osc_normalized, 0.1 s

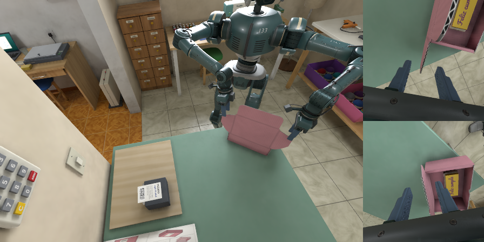R 495 5 1025, 15 19 -97, -99 9 -13, 44. L 522 324 1023, 15 -12 -98, -98 9 -16, 46. Base. Camera 1130 107 1727, -54 -33 -78, -43 90 -8

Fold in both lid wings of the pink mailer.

[0.005, -0.010, -0.083, -0.001, -0.002, -0.014, 0.21, 0.008, 0.000, -0.074, 0.000, -0.003, 0.007, 0.17, 0.000, 0.000, 0.000]
